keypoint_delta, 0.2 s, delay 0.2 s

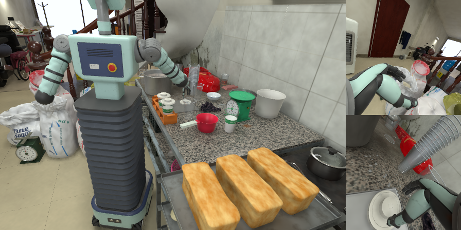R 133 658 1608, 0 100 -1, 56 0 83, 67, tips 13 0 104, 18 79 106, 4 79 105. L -865 446 1452, 7 41 91, 100 -6 -5, 53, tips 13 -6 105, 18 -72 106, 3 -72 105. Base. Camera 731, 1 47 88, 100 -3 0

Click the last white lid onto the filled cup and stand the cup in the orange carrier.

R500542499497499500497500500t500500501i500500500m500499500 L500500500504500500496500500t500501500i500501500m500500500 B500500500
